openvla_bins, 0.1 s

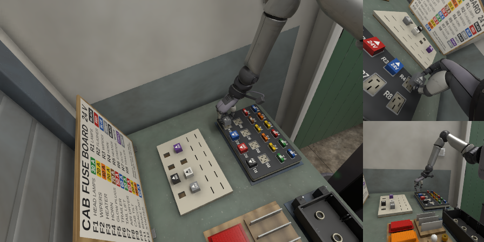R 181 -7 816, 19 62 76, -93 36 -6, 14, tips 12 20 104, 12 57 105, 6 37 54, -9 35 48. Base. Camera 737, -19 -61 -77

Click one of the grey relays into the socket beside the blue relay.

128 129 129 128 128 128 0 128 128 128 128 128 128 128 128 128 128 128 128 128 128 128
